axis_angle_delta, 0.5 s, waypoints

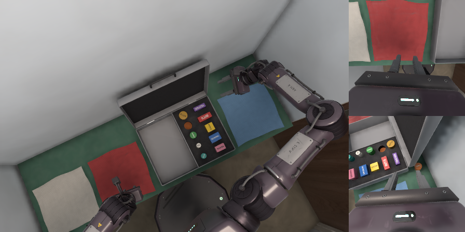R 350 -553 952, 41 50 -77, 76 -65 -1, 50. L 376 41 944, 18 -11 -98, -50 -86 0, 33. Base. Camera 302 -159 2110, 11 -14 -98, -77 -64 0

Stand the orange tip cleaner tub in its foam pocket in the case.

right position: 4.0 -1.5 -8.3; rotation: 0.57 -0.54 0.62 5.3
left position: 0.0 0.0 0.0
base: 0.0 0.0 0.0
